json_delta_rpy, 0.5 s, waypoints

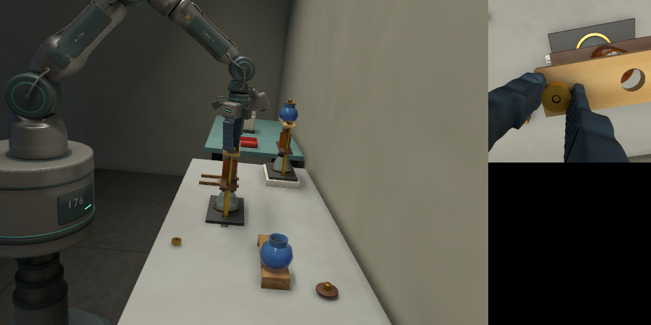R 545 270 259, -1 0 -100, 16 99 0, 26. Base. Camera 886 -836 557, -25 92 -29, 95 29 10

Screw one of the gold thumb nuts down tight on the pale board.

{"arm": {"position": {"x": 9.7, "y": -9.8, "z": -0.6}, "rotation": {"roll": -0.3, "pitch": -0.5, "yaw": -65.9}, "grip": 0.16}, "base": {"forward": 0.1, "left": -0.1, "turn_left": 0.0}}
